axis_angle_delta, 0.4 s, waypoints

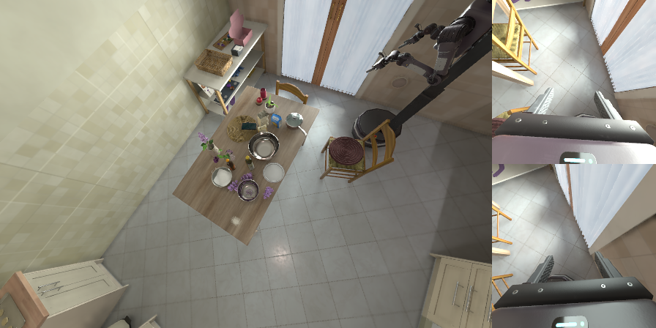R 400 -214 181, 53 5 -85, 9 -100 0, 80. L 405 226 182, 53 5 -85, 9 -100 0, 80. Base. Camera -137 1893 1544, 37 -9 -92, -59 -79 -16

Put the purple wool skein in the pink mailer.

right position: 0.0 0.0 0.0; rotation: -0.01 1.00 -0.02 0.1
left position: 0.0 0.0 0.0
base: 7.1 2.1 0.5
